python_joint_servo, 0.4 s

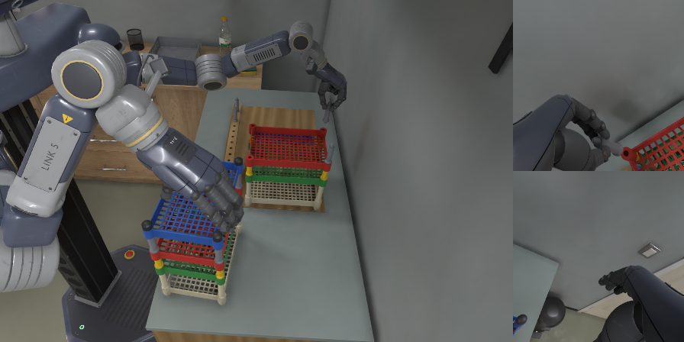R joints 29 102 -37 71 56 -113 27, 561 -210 524, 0 0 -100, 100 0 0, 96, tips 15 -12 123, 21 106 124, 4 106 125, -13 107 122, -28 104 102. L joints 34 82 -34 41 35 -79 5, 698 428 325, 0 0 -100, -97 -25 0, 7, tips 15 -35 124, 24 -56 126, 6 -59 125, -10 -43 56, -22 -42 51. Torso joints 643. Base. Camera 733 -520 945, -19 68 -71, 95 30 4
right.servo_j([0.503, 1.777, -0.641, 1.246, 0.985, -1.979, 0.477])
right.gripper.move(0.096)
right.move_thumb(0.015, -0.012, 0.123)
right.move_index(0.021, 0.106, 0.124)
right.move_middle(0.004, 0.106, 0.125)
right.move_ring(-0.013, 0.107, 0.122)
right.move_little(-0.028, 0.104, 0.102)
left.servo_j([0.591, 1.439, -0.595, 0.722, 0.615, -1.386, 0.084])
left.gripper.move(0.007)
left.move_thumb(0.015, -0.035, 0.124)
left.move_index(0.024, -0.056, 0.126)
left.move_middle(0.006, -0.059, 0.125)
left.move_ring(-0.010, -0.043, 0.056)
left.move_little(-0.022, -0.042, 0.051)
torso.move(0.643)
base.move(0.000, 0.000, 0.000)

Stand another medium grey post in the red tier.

right.servo_j([0.503, 1.777, -0.642, 1.245, 0.985, -1.979, 0.477])
left.servo_j([0.594, 1.428, -0.597, 0.731, 0.612, -1.379, 0.085])
left.gripper.move(0.000)
left.move_thumb(0.017, -0.047, 0.121)
left.move_index(0.023, -0.050, 0.123)
left.move_middle(0.006, -0.053, 0.122)
